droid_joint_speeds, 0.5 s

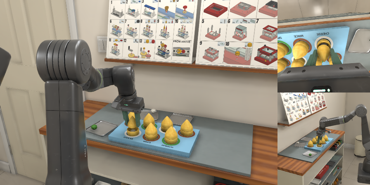R joints -5 25 79 -4 64 18, 583 -34 904, 20 -4 -98, 21 98 0, 40. Torso joints 266. Base. Camera -307 -278 1385, 91 22 -35, 22 -98 -4

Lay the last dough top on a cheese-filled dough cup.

[0.00, 0.02, 0.04, 0.00, -0.07, 0.00, 0.65, 0.000, 0.000, 0.000, 0.000]
